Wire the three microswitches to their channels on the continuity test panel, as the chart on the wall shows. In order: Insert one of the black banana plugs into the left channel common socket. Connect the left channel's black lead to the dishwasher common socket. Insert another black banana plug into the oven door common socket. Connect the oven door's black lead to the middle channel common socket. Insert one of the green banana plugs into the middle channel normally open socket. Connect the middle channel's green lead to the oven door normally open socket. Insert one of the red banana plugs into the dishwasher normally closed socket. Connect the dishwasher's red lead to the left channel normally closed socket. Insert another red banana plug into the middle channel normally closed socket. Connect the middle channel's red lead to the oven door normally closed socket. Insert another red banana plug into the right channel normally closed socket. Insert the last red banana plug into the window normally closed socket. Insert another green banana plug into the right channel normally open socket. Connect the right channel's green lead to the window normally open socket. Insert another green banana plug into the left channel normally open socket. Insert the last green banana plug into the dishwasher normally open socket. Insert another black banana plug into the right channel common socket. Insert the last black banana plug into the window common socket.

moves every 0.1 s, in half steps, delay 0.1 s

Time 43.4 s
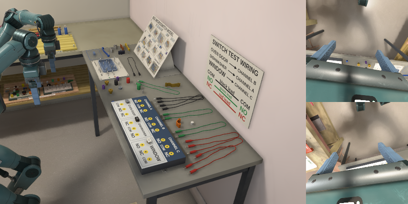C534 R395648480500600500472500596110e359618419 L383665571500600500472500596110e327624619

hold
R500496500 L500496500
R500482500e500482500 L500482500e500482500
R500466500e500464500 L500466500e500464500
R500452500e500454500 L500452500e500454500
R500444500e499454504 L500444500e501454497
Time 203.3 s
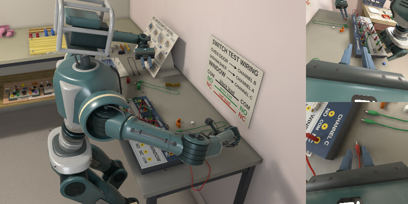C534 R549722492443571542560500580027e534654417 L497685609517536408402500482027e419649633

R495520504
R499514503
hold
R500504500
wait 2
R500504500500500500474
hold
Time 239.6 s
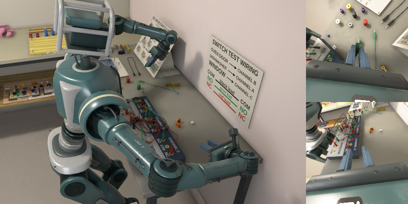C534 R553685459452536580586500551027e511652387 L497688620444583502562540567011e455631624

L492500405415524475500e457520522
L482504407418520461500e433534532
L476508409423514451500
L470518409434510439500
L467532412444506433500
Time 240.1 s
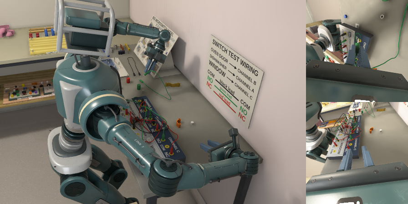C534 R553685459452536580586500551027e511652387 L495688596461579453585550514011e442637630

L468556422460504429500
L471578436475502435500
L479578459487500458500
L486564478
L495538491
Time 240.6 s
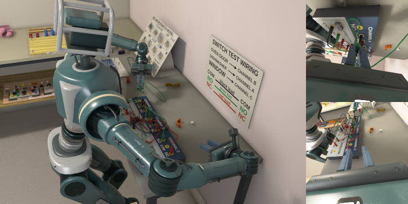C534 R553685459452536580586500551027e511652387 L488703577500570429600500500011e416650633

hold
hold
hold
hold
hold
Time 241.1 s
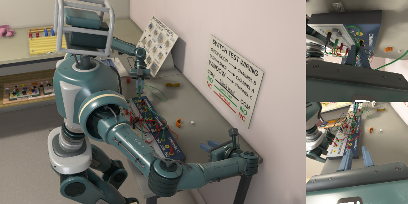C534 R553685459452536580586500551027e511652387 L487707577500571429600500500011e416651633

hold
hold
hold
L489502500
L479506501
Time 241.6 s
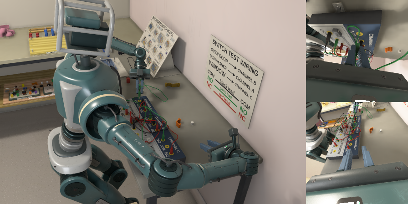C534 R553685459452536580586500551027e511652387 L487707577500571429600500501011e416651633

L483512500
L494516500
L500514500
L503508501
L520504501
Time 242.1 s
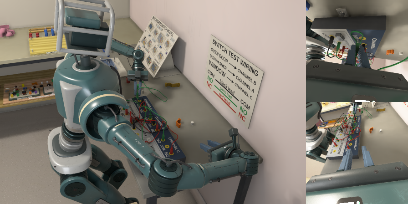C534 R553685459452536580586500551027e511652387 L484710577500571429600500501011e414651633

L535502502
L528498501
L508494499
L494492500
L489492500
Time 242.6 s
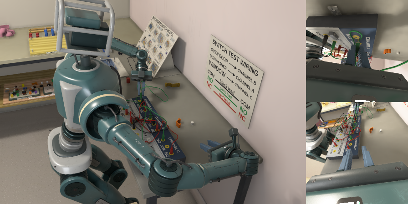C534 R553685459452536580586500551027e511652387 L489709577500571429600500501011e418651633

L491492499
L494494500
L496496499
hold
L500500500
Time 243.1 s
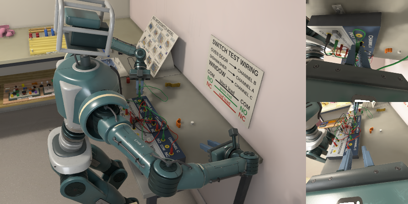C534 R553685459452536580586500551027e511652387 L487708577500571429600500500011e416651633

hold
hold
L500504500
L500508500
L500510500
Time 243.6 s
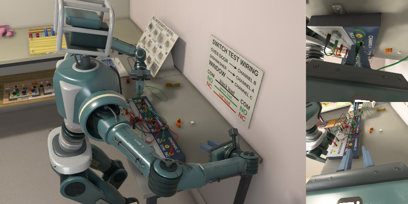C534 R553685459452536580586500551027e511652387 L487709577500571429600500501011e417651633

L499508498
L499508498
L500510500
L500512500
L500510500
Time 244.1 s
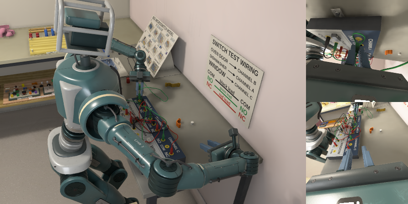C534 R553685459452536580586500551027e511652387 L487711577500571429600500500011e417652633

L500506500
hold
hold
L500504500
hold
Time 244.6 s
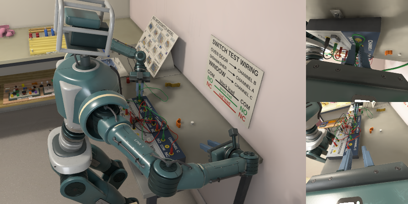C534 R553685459452536580586500551027e511652387 L487711577500570429600500500011e417652633

L500508500
L500516500
L500522500
L500522500
L500522500
L500524500
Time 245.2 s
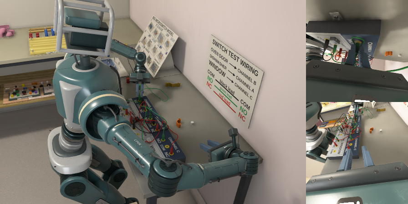C534 R553685459452536580586500551027e511652387 L487714577500570428600500500011e418652633

L500522500
L500520500
L500516500504498501500e503496501
L500510500e500496500
L500504500e501494502
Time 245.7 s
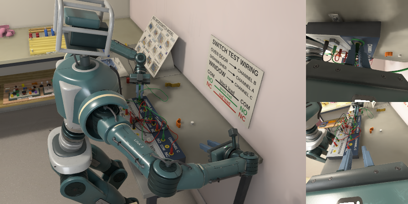C534 R553685459452536580586500551027e511651387 L487714577500569428600500500011e418652633

L500500500
L500498500
hold
hold
L500498500500500500516
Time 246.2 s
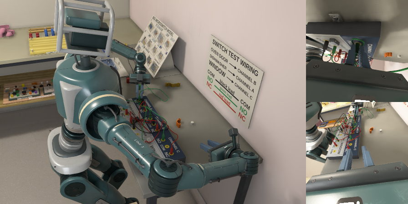C534 R553685459452536580586500551027e511652387 L487714577501571429600500501011e418652633

hold
hold
hold
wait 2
L499496504
L500478517
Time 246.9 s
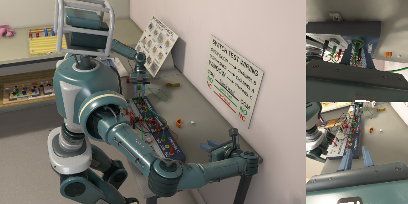C534 R553685459452536580586500551027e511652387 L487714577501571429600500501027e418651633

L501454533502500499500
L502424546513500500500
L501406557527502503500
L503408567540502516500
L505428579546500533500
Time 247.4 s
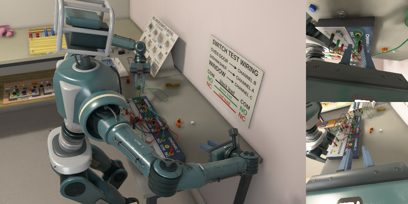C534 R553685459452536580586500551027e511652387 L487700586500577436600500501027e414649633

L506460589551496548500
L509490597554492555500e596460495
L508516595557490558500e602464489
L507532587563488556500e602472483
L506544576572490548500e596482478
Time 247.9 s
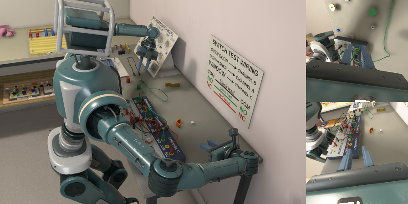C534 R553685459452536580586500551027e511652387 L489692611463590478590541517027e437639631

L505546568581494537500e588476473
L505550562587498518500e567476474
L506552557591502499500e548490481
L505562556583506477500e516512497
L505566551570510464500
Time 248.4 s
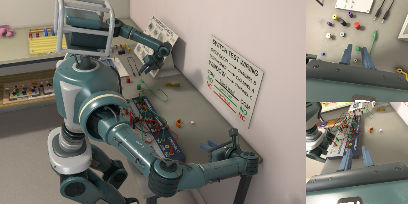C534 R553685459452536580586500551027e511652387 L490702626446578532580536549027e451635627

L505562543544508467500
L504548530520504480500
L502528516
L500510506
hold
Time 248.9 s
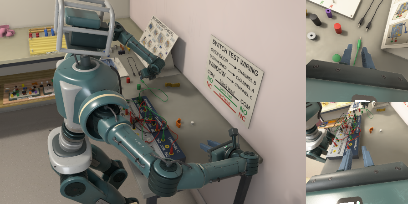C534 R553685459452536580586500551027e511652387 L491716636464570561586500551027e451640628

hold
L498512511
L495524523
L492532531
L491534533
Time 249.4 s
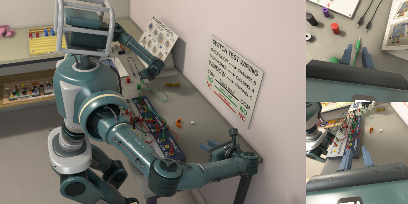C534 R553685459452536580586500551027e511652387 L490720640463571561586500551027e450642628

L492530526e489524506
L497526516e491528505
L499520504e497520503
Re500498500 L501514502e502508499
L500508500
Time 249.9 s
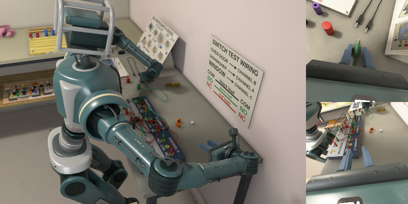C534 R553685459452536580586500551027e511651387 L489725643463570561586501551027e449647629

hold
hold
hold
L500504500500500500474
hold
hold
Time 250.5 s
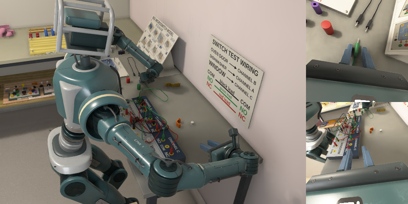C534 R553685459452536580586500551027e511651387 L489726643464570562586500551023e449647629

L497502499
hold
L498502501498500501500
hold
hold
L502474499
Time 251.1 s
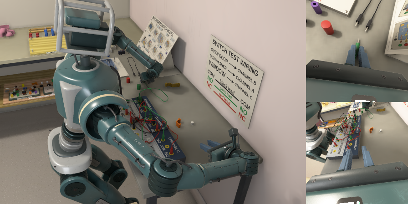C534 R553685459452536580586500551027e511651387 L489726643464570561586500551011e449647629

L506442498498500501500
L520408491493502509500
L534392482488506519500
L544388469482508528500e543448476
L547392460477510531500
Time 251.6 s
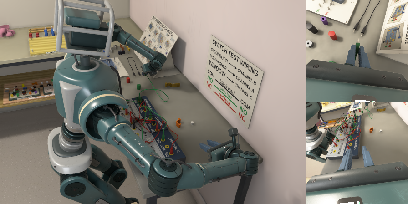C534 R553685459452536580586500551027e511652387 L494707641459571557587511548011e451638627

L543402442473512533500e559450462
L534414424467512533500e559446456
L512432409465512532500e546432452
L491450397460512531500e533434454
L470470392458512530500e518450466
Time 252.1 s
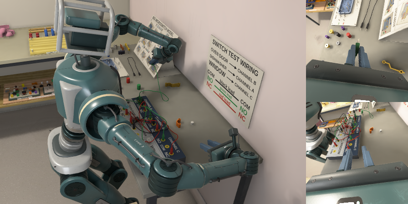C534 R553685459452536580586500551027e511651387 L502684622444571543583547531011e464623616

L458486390452512528500e508470480
L452498390447514525500e499492496
L450502388446514521500e496506506
L451508388445512518500e495514510
L456510388443510512500
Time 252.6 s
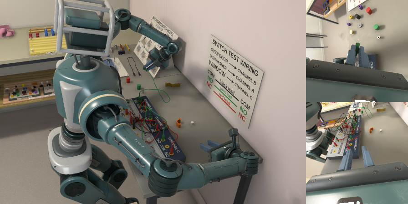C534 R553685459452536580586500551027e511652387 L492681597433571522572569498011e464620614

L461512384441510508500
L465512383442510504500e505528509
L472514380442510497500e510526505
L480512380442510493500e515528501
L489512374445508490500e522530496
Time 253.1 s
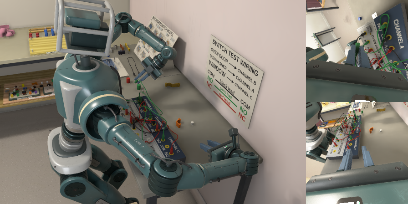C534 R553685459452536580586500551027e511651387 L483684564430571491566559453011e467626616

L497514374448508487500e533534486
L506518373452508483500e538536482
L510520373455506480500e544536474
L514528374460506478500e549540465
L520538378465506479500e553542458
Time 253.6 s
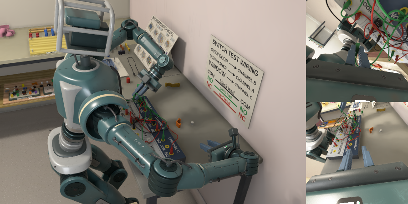C534 R553685459452536580586500551027e511651387 L483688535437571469566528430011e475633611

L520558389470504481500e552550454
L519574404474502482500e544552457
L511574435
L504560464
L504536486
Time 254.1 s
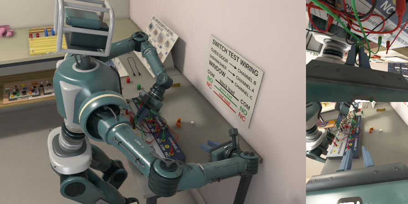C534 R553685459452536580586500551027e511652387 L487703509446571455564501424011e488646599

L501514496
L500504500499500498500
hold
L500500500
L500500500
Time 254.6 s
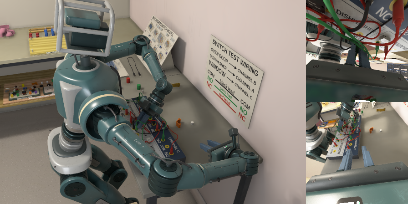C534 R553685459452536580586500551027e511652387 L487707508447571455565500424011e488647599

L505502507
L507506514
L507512513
L503516503
L501512496
L497506492
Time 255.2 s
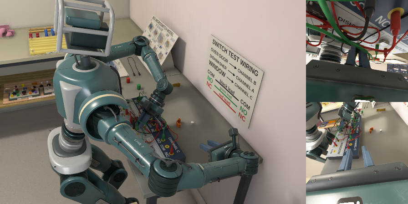C534 R553685459452536580586500551027e511652387 L488709510446571455565500424011e487649600

L497502491
L497502491
L498504494
L499508498
L500510500
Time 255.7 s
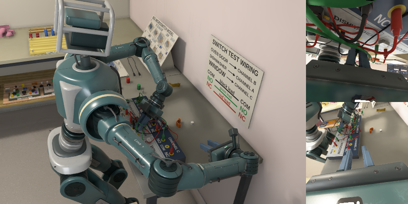C534 R553685459452536580586500551027e511652387 L488710508446571455565500424011e488650598

L499510498e502502499
Le501496497
L500504500
hold
hold
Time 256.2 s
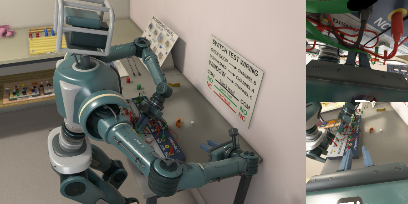C534 R553685459452536580586500551027e511651387 L488711508446571455565500424011e489650598

L500512500
L500518500
L500522500
L500522500
L500522500
